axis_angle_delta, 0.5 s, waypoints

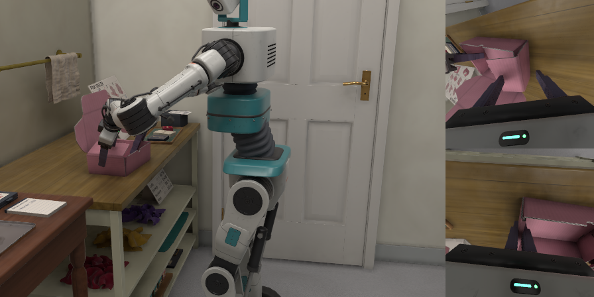R 518 -141 33, 44 0 -90, 0 100 0, 9. L 511 100 90, 43 -49 -76, 0 84 -54, 90. Base. Camera -331 1634 577, 25 -93 -26, -97 -26 1

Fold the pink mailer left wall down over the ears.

right position: 0.0 0.0 0.0; rotation: -0.13 0.84 0.52 0.3; gripper: 0.0
left position: 0.0 -0.3 -0.5; rotation: 0.64 0.74 0.18 0.7; gripper: 5.0
base: 0.0 0.0 0.0
